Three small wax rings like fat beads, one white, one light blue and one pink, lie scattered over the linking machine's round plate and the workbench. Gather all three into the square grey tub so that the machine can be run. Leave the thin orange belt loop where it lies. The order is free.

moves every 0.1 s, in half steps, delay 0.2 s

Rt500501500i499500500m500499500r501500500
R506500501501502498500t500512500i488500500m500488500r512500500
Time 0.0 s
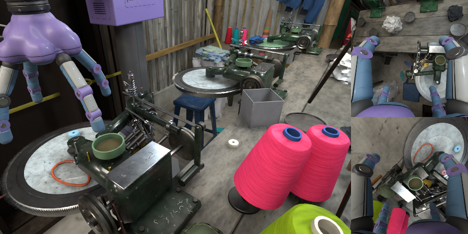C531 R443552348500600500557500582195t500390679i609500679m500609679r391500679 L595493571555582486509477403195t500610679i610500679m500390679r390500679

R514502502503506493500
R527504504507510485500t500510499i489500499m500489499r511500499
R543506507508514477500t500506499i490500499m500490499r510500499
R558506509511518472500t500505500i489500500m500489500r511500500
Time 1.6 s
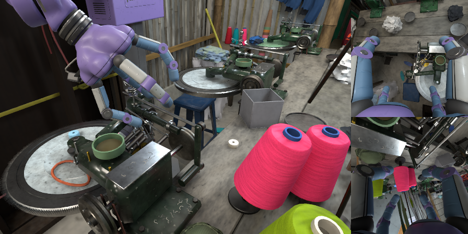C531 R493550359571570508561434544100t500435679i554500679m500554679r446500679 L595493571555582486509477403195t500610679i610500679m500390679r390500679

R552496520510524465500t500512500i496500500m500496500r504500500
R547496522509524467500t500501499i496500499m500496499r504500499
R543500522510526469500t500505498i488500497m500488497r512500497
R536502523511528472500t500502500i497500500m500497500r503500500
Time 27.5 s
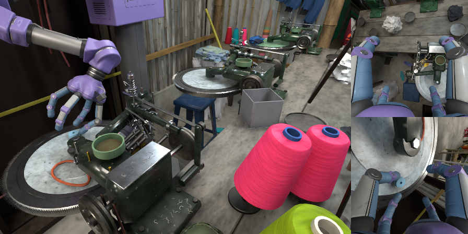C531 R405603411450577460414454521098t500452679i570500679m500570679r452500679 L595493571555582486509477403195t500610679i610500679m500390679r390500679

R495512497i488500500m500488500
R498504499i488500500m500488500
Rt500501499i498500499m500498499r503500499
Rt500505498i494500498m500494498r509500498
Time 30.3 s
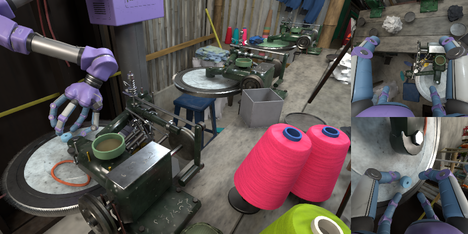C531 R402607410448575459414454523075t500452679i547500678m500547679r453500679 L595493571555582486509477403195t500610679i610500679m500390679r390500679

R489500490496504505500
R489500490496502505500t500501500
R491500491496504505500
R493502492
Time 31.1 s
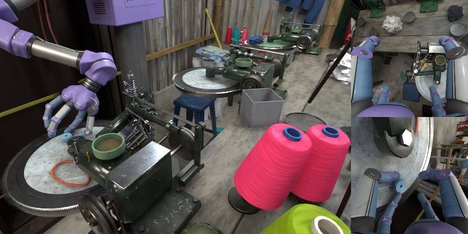C531 R398606406443571459418450528076t500453678i548500678m500548679r452500679 L595493571555582486509477403195t500610679i610500679m500390679r390500679

hold
R500502500t500505500i495500500m500494500r505500500
R500504500t500511500i489500500m500488500r512500500
R500504500t500511500i489500500m500488500
R500504500t500511500i489500500m500488500r512500500
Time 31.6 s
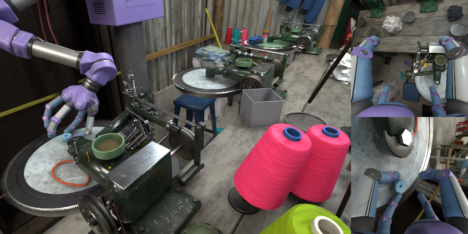C531 R398606406443571459418450528074t500453679i547500678m500547679r453500679 L595493571555582486509477403195t500610679i610500679m500390679r390500679

Rt500501500i497500499m500497499r503500499
R500504500t500504498i494500497m500493496r508499496
Rt500507496i490500495m500489494r513498493
R500504500t500509495i489500495m500488494r513498494
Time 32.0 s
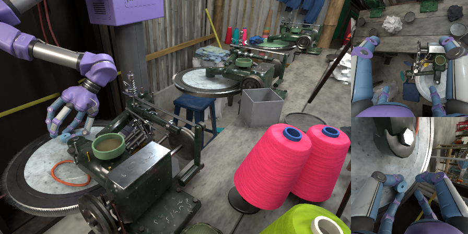C531 R398607406442571459418450528051t500464679i535500678m500534679r463501679 L595493571555582486509477403195t500610679i610500679m500390679r390500679

Rt500510496i490500496m500490496r513496495
Rr510493496
Rt500509497m500498500r510491497
Ri499500500r509490497
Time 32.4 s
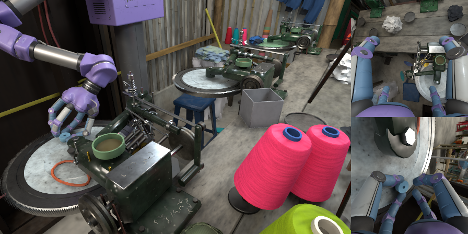C531 R398608406442571459418450528035t500466677i524500673m500521672r469505676 L595493571555582486509477403195t500610679i610500679m500390679r390500679

hold
hold
Ri506500503m500505503r511490496
Rm500505502
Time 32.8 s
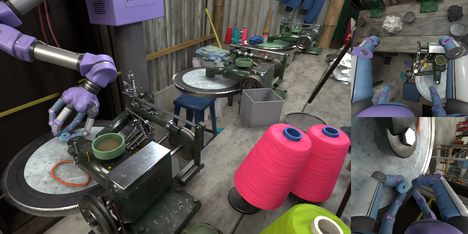C531 R398608406443571459418450528034t500467677i522500672m500521673r468504677 L595493571555582486509477403195t500610679i610500679m500390679r390500679

Ri507500503m500507503
Rt500509496i507500503m500507503
Ri507500503m500507503
Ri507500503m500507503
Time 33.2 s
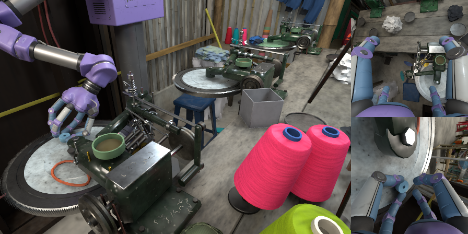C531 R398608406443571459418450528041t500467678i529500676m500527676r468504677 L595493571555582486509477403195t500610679i610500679m500390679r390500679

Ri507500502m500507502
Ri507500502m500507502
Ri507500502m500507502
Ri507500502m500507502
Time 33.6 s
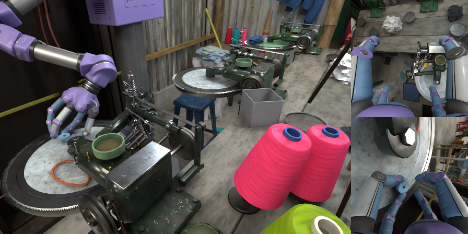C531 R398608406443571459418450528049t500467678i538500679m500536679r468504677 L595493571555582486509477403195t500610679i610500679m500390679r390500679

Ri507500502m500507502r511490495
Ri507500502m500507502
hold
R504492502i509500502m500509502
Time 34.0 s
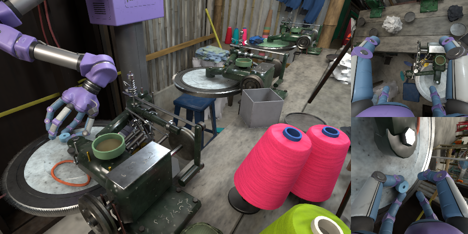C531 R398608406443571459418450528057t500467678i545500681m500543681r468504677 L595493571555582486509477403195t500610679i610500679m500390679r390500679

R511480505i509500502m500509502
R524458511i509500501m500509501
R534436518i509500501m500509501
R547430504496500498500i509500501m500509501
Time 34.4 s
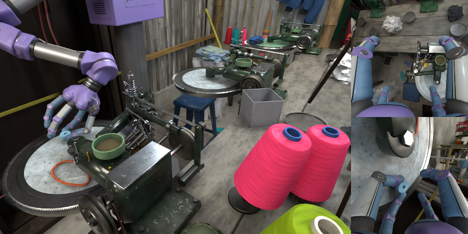C531 R401603407443571459418450528067t500467678i555500684m500553683r468504677 L595493571555582486509477403195t500610679i610500679m500390679r390500679

R558438474491498491500i509500501m500509501
R566448447484498486500
R569452433481496484500
R570452431480498482500
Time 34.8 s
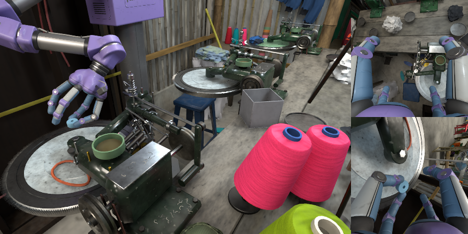C531 R413590403447571454415457530077t500467677i565500685m500563684r468504677 L595493571555582486509477403195t500610679i610500679m500390679r390500679

R570448431480498482500
R571444434480498482500
R571440438481498480500
R571436438481500478500
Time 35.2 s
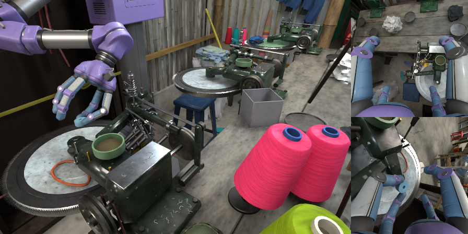C531 R428579388457571444410473534078t500467677i566500685m500564684r468504677 L595493571555582486509477403195t500610679i610500679m500390679r390500679

R570434440481500478500
R572434445485502475500
R575436449486502474500
R580438451488502473500
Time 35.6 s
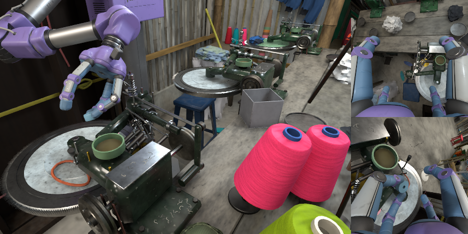C531 R441567377466570437408489537078t500467677i566500685m500564684r468504677 L595493571555582486509477403195t500610679i610500679m500390679r390500679

R586442456494502471500
R595450467501502470500
R601462476505502469500
R606474485509498471500
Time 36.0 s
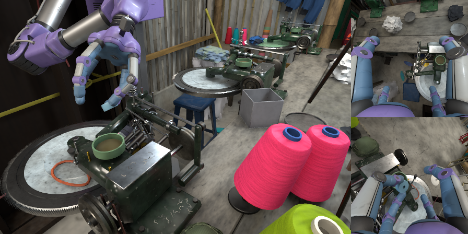C531 R461554366481573435409512540078t500467677i566500685m500564684r468504677 L595493571555582486509477403195t500610679i610500679m500390679r390500679

R610486496513496473500
R612496506515494476500
R612504515516492479500
R609508522517492482500
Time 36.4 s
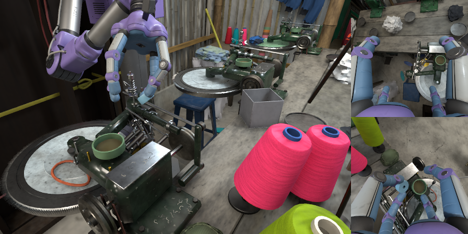C531 R482550364495581441412524541078t500467677i566500685m500564684r468504677 L595493571555582486509477403195t500610679i610500679m500390679r390500679

R608512528519490482500
R607516534520488485500
R603518539518488489500
R601518544518488491500
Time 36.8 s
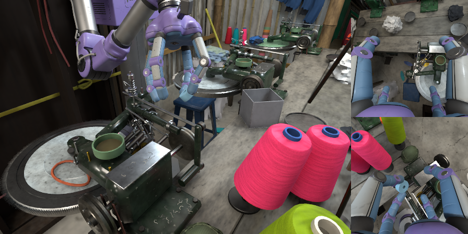C531 R508553370510589455413530539078t500467677i566500685m500564684r468504677 L595493571555582486509477403195t500610679i610500679m500390679r390500679

R599518548519488493500
R597518552519488493500
R596520555518488495500
R591522560517486497500
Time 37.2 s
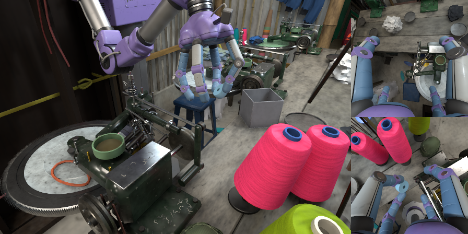C531 R527557379517593467411529536078t500467677i566500685m500564684r468504677 L595493571555582486509477403195t500610679i610500679m500390679r390500679

R588522563518486499500
R583524567517486501500
R582526571517486501500
R578528574516484503500
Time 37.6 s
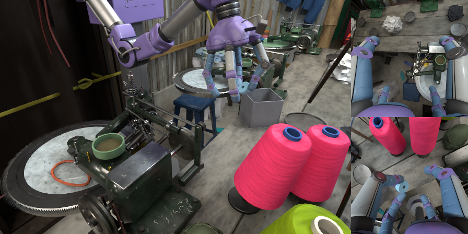C531 R546561393520596482408525531078t500467677i566500685m500564684r468504677 L595493571555582486509477403195t500610679i610500679m500390679r390500679

R575528577515484505500
R570532581514484509500
R564534585513484510500
R557538586512482512500
